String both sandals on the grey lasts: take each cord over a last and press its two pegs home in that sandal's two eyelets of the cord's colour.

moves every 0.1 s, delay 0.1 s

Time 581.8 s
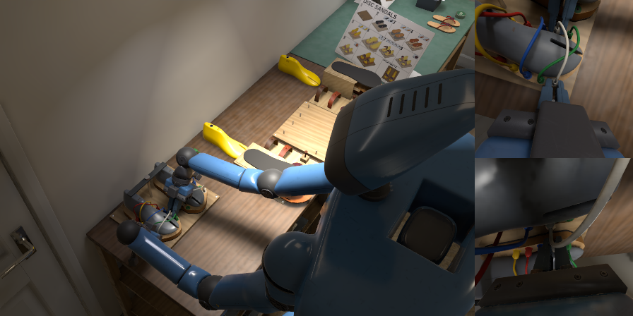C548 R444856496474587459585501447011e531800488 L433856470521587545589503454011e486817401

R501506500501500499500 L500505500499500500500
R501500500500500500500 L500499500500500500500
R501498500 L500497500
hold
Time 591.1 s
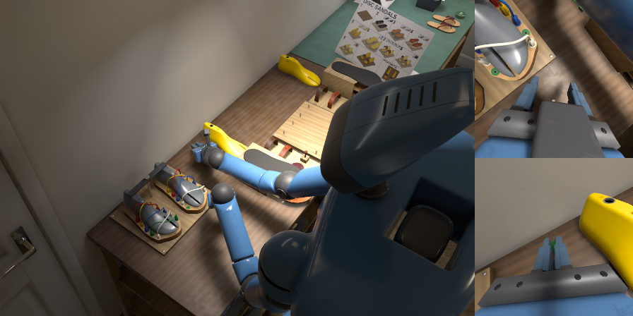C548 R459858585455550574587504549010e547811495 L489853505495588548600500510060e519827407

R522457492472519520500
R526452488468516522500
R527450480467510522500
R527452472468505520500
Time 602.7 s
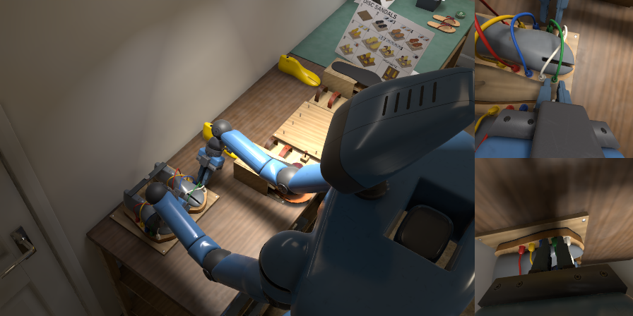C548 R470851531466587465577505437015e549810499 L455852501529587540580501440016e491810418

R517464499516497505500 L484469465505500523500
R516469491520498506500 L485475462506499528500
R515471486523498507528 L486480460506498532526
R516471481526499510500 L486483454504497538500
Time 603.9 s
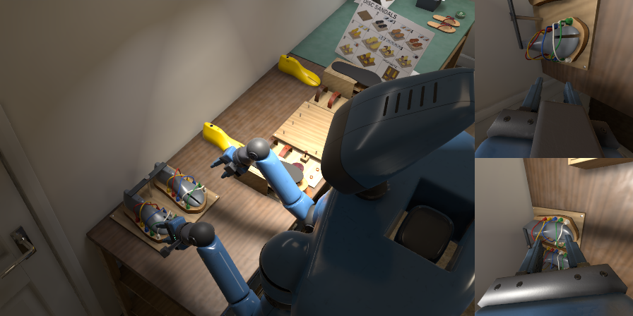C548 R486820519442577528569564466043e570830473 L442829460439565545536574443044e523834382

L500501499
hold
hold
hold
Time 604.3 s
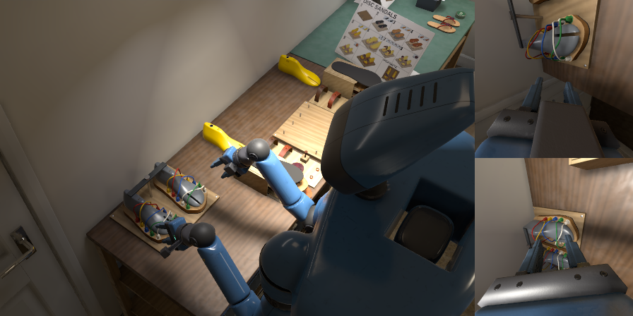C548 R486820519442577528569564466043e570830473 L442829459438564545535574443044e523834382

hold
hold
R500501500
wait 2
L500500500
R500498500 L500497500
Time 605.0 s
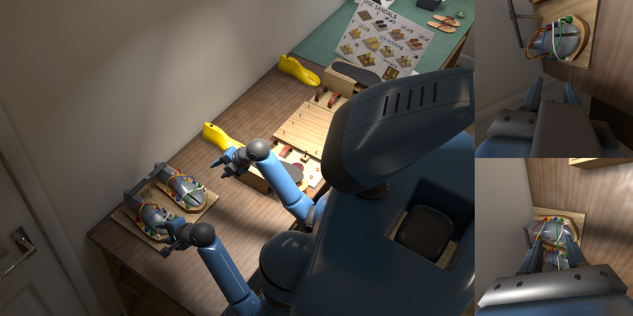C548 R486820519442577528569564466043e570830473 L442829459438564545535574443044e523834382

R500493500e500492501 L500492500e499492501
R500487500e501484500 L500487500e500484500
R501482500e501480500 L501482499e500480499
R501478500e498479501 L501479499e499480501
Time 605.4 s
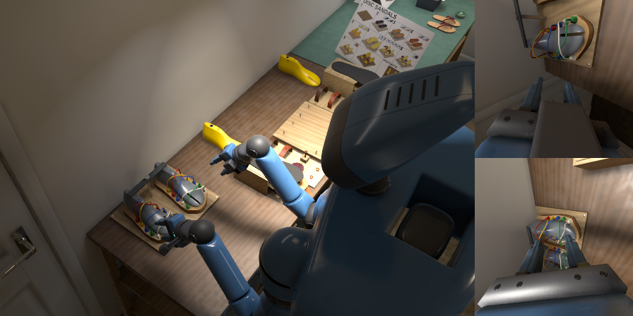C548 R486815519442577528569564466043e570827473 L442824459438564545535574443044e523831382

R500474500e496478503 L500475500e497479503
R500477500e498479502 L500478500e498479502
R500481500e500480500 L500481500e500480500
R500482500e500480500 L500481500e500480500
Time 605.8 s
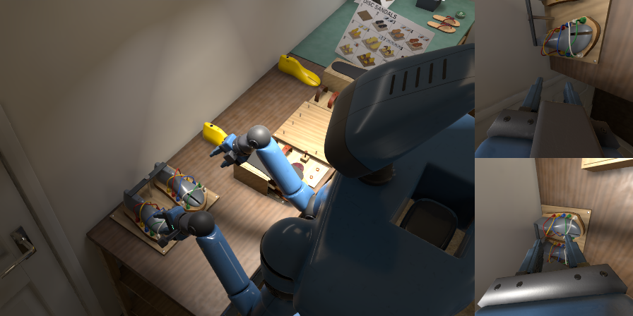C548 R486805519442577528569564466043e569817474 L442814459438564545535574443044e522822383

R500482499e501480500 L500482500e500480500
R500482499e501480500 L501481500e500480500
R500481500e500480500 L501481500e500480501
R500482500e500480500 L500482500e500480500
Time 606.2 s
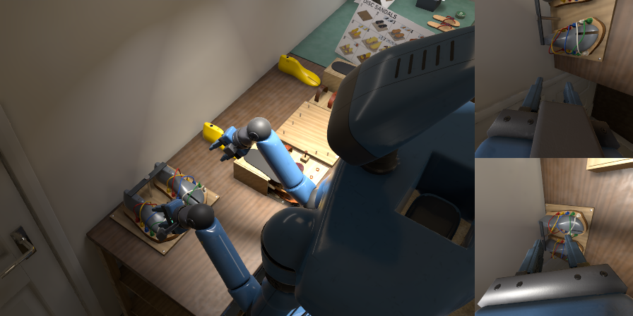C548 R486796519442577528569564466043e569809474 L442805459438564545535574443044e522813383

R500481500e500480500 L500482500e500480500
R501481500e500480500 L500481500e499480500
R501481500e500480500 L500481500e499480501
R500482500e500480500 L500482499e500480500
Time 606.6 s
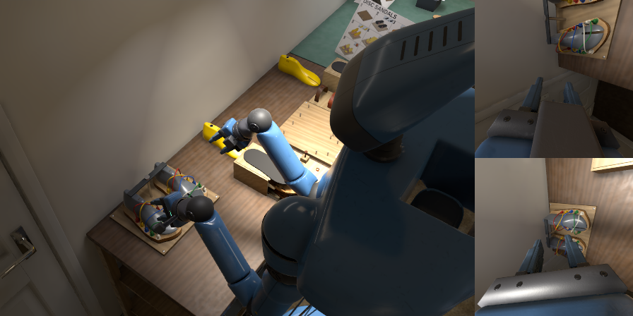C548 R486787519442577528569564466043e569800474 L442796459438564545535574443044e522804383

R500482500e500480500 L500482499e500480500
R500481500e500480500 L500481500e499480501
R500481500e500480501 L500480500e499480501
R500482500e500480500 L500482500e500480500
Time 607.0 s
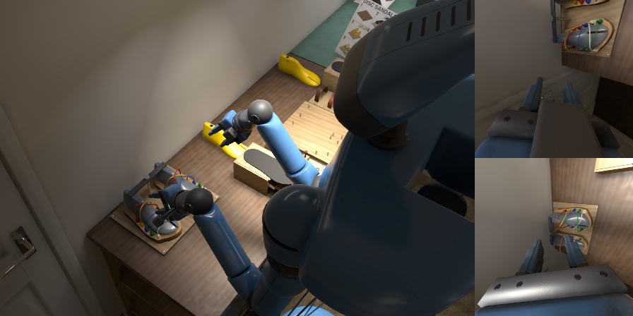C548 R486778519442577528569564466043e569791474 L442787459438564545535574443044e522795383

R500486500e503481499 L500486500e501480498
R500491500e504485498 L501491500e502484498
hold
hold
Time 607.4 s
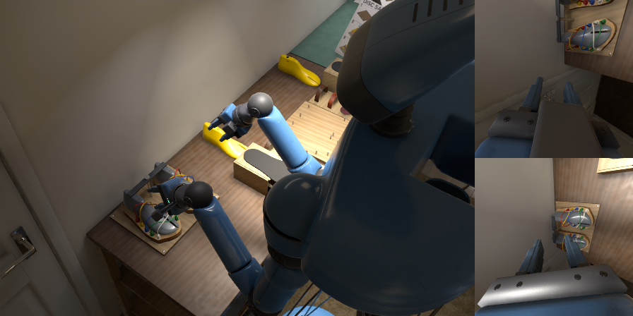C548 R486773519442577528569564466043e570783473 L442782459438564545535574443044e523787382

R500500500
hold
hold
B500499500
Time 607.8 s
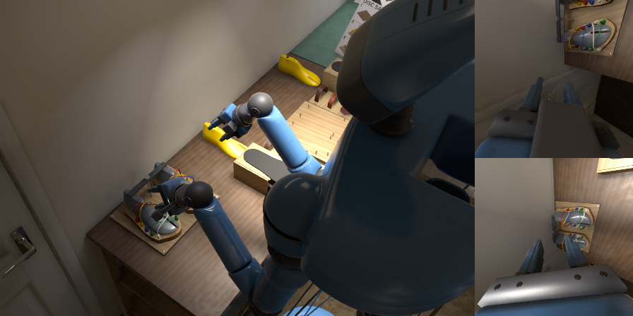C548 R486773519442577528569564466043e570783473 L442782459438564545535574443044e523787382

B500497500
L500500500 B500493500
B500488500
B500482500
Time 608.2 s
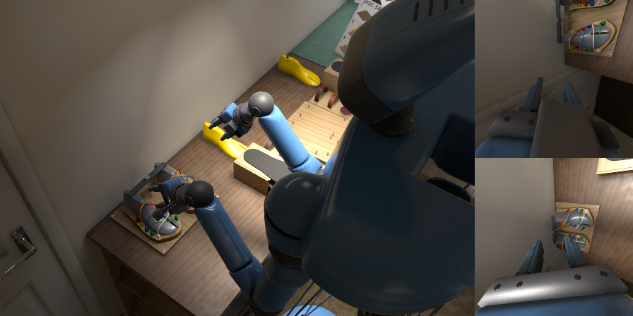C548 R487773520443577529569564466043e571783474 L443782460438564545535574443044e524787383

B500477500
B500472500
B500468500
B499464500
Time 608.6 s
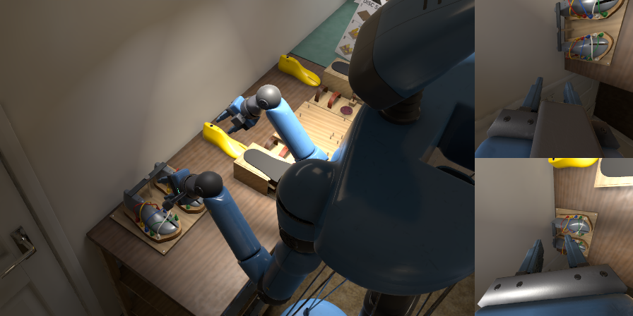C548 R493773529443577528569564466043e576783482 L449782469438564545535574443044e529787391

B499460500
B500456500
B500452500
B500450500
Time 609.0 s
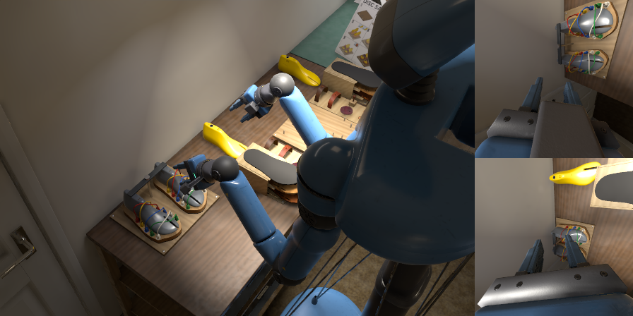C548 R504772544443577529569564466043e587783496 L460782484438564545535574443044e540787405

B500446500
B500444501
B499442501
B499440500
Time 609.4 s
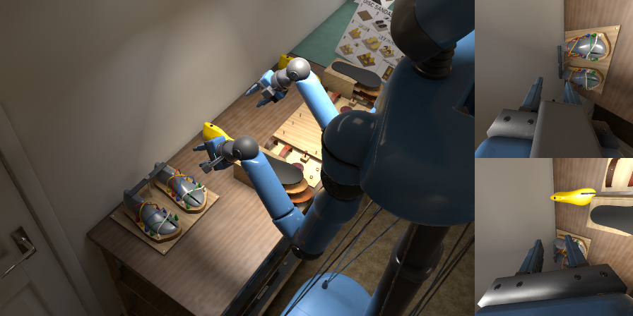C548 R519773563442577528569564466043e601783515 L474782503438564545535574443044e554787424

B500439500
B500439500
B500439500
B499439500
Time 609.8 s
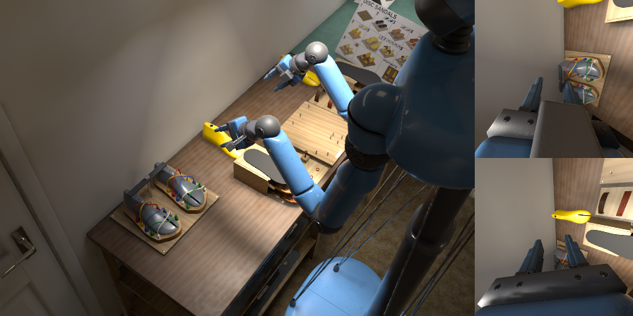C548 R533773582442577528569564466043e617783536 L489781522437564545535574443044e570787445

B499440500
B500440500
B500442500
B500444500
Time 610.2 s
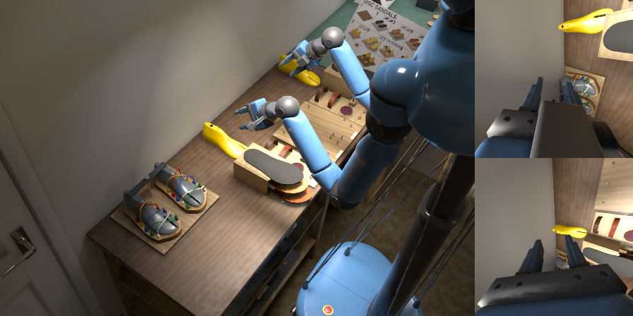C548 R551773606442577528569564466043e633783558 L507781547437564545535574443044e586787467

B499447500
B500449501
B500453501
B500456500
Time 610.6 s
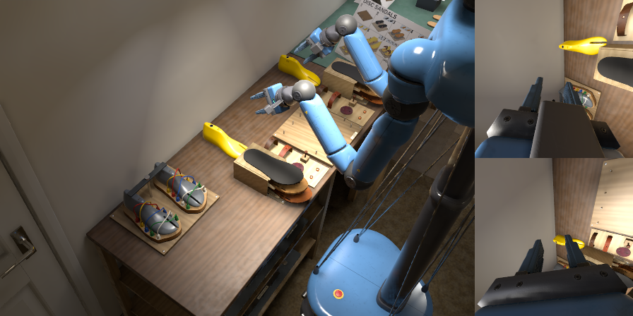C548 R565773625442577528569564466043e647783577 L521782565437564544535574443044e600787486

B499460500
B499464500
B500469500
B500473500
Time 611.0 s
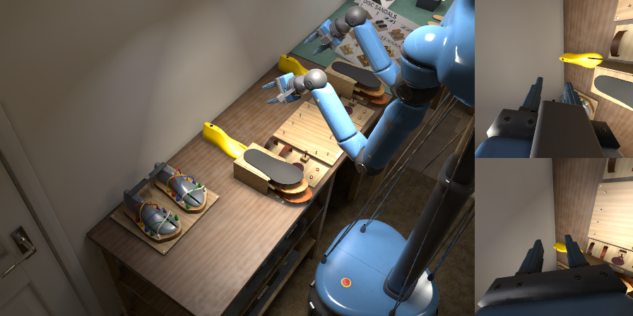C548 R575773639442577528569564466043e658783592 L531782579437564544535574443044e611787500

B500478500
B500483500
B500488500
B500493500
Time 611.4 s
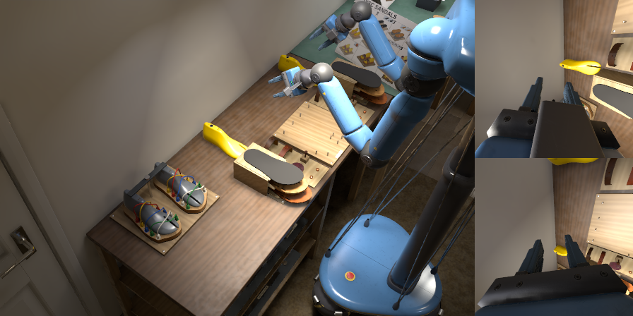C548 R580773646442577528569564466043e664783600 L536782587437564544535574443044e617787508

hold
hold
R502502504497505501500 L498500496
R507504511492511502503 L497499494
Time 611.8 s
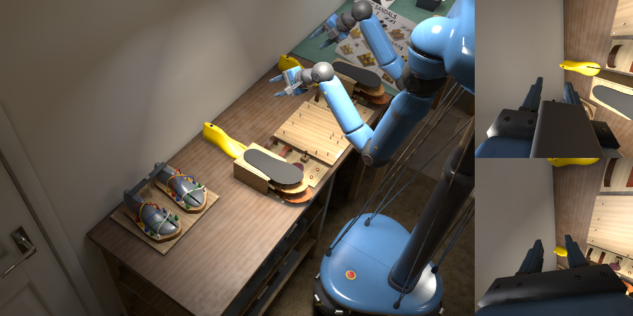C548 R581773647442577528569564466043e665783601 L537781587437564545535574443044e618787510

R515507523485519504500 L495497491500500499500
R522509533479528507505 L493496488501499498500
R526511538475534508500 L492494485501499498500
R527511538474536508506 L491494482501500498500
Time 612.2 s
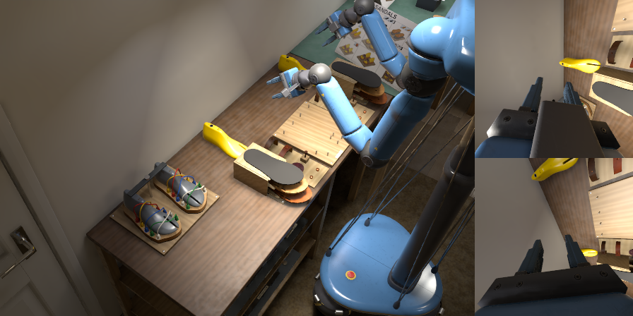C548 R588776658446580527546555430048e666782605 L534780582438565545537574444044e617787509

R527510538473537508500 L490494481
R527509538474538509500 L490494481501500499500
R529510538474539509500 L491494481
R530510537474538509505 L491493482501499499500
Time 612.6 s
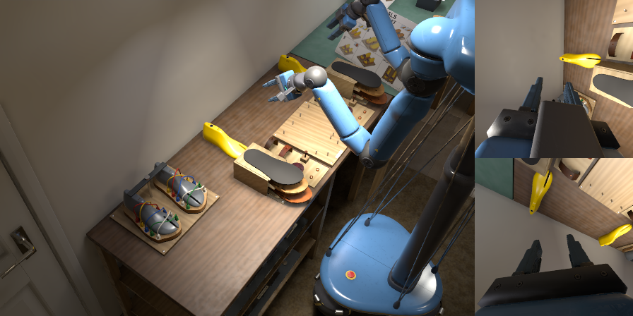C548 R600780675450583523490522403050e669781612 L530777574440565546539574445044e616787508

R530509537474538509500 L492493482
R531508536475538509500 L492494482
R532507535475538510500 L492494481501500500500
R533507534475538510504 L492493481
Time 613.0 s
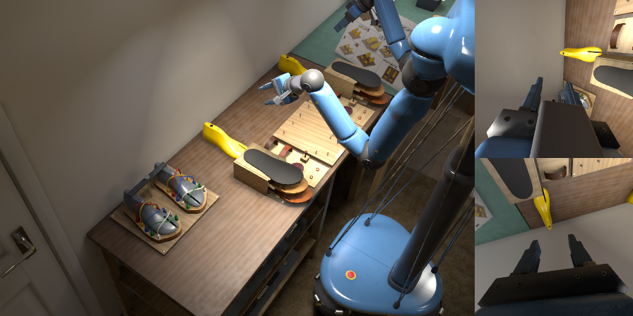C548 R614783692450585519438480424055e672779621 L526773566440565546539574446044e614787507

R534506533474538510500 L492493481
R534506532474538510500 L492493481501500500500
R535506531475538511500 L492493480
R537505531474538511500 L493492480501500501500
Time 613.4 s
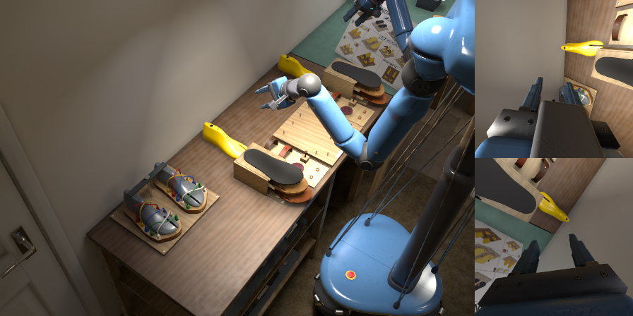C548 R628786706447583515416449483059e678776629 L523770557440565547539575447044e612786506

R538504529474537511500 L494492480
R539503527474537511497 L493493480500500501500
R540504526474536512500 L493493480500500502500
R540503525474536512495 L494492479
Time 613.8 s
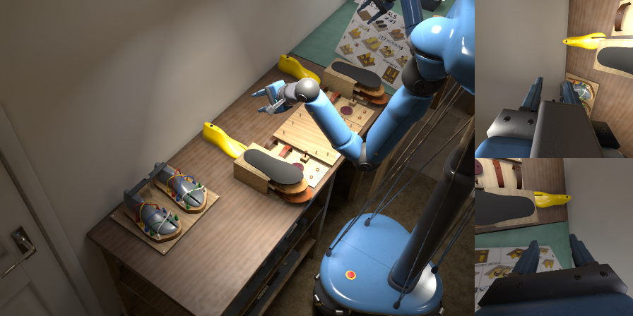C548 R645787719441579514435443551059e686772637 L520766548439563548538576447044e609786505

R541503524473537513500 L494492479500500502500
R542503522473536513500 L494492479500501502500
R543504520473536513500 L494492479500500502500
R544505519473536514500 L495492479500500502500
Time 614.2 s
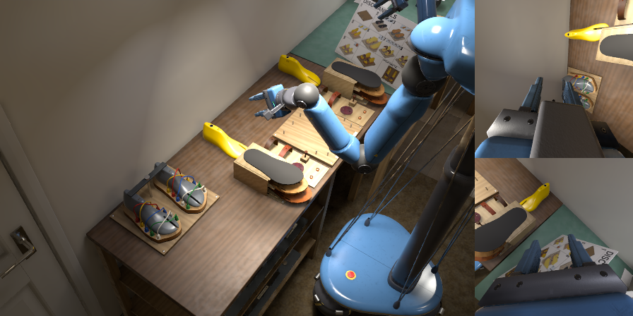C548 R663788730434573517486466593054e695768643 L517762539438562549535577447044e607786502

R543506517473535514500 L495492479500500502500
R543508516473535514496 L495491479500500503500
R542509515473534515500 L495492479499500503500
R540510512473533515500 L496493480499500502500
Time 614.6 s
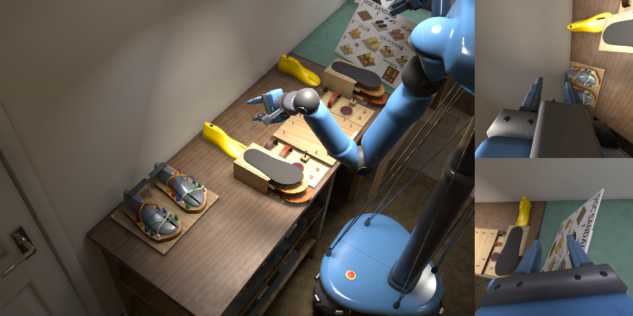C548 R680790737430567523535504594050e705764646 L515758531436559549533578447044e604785500

R534509510477529513500 L497494484500500502500
R526508508482522511500 L497495488500500502500
R517505505489515507500 L497497492
R509504503494509504500 L498500495
